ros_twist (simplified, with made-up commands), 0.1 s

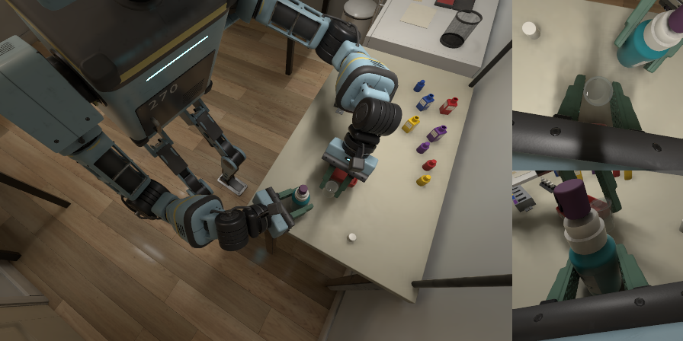R 521 5 841, 33 88 -34, 94 -35 0, 45. L 563 71 859, 3 -50 -86, -100 -7 1, 32. Base. Camera 596 -216 1442, -33 31 -89, 76 65 -6

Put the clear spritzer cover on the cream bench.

right_twist: {linear: {x: 0.000, y: 0.000, z: 0.000}, angular: {x: 0.00, y: 0.00, z: 0.00}}
right_gripper: {position: 0.034}
left_twist: {linear: {x: -0.005, y: -0.006, z: -0.069}, angular: {x: 0.00, y: 0.00, z: 0.00}}
left_gripper: {position: 0.024}
cmd_vel: {linear: {x: 0.000, y: 0.000}, angular: {z: 0.00}}
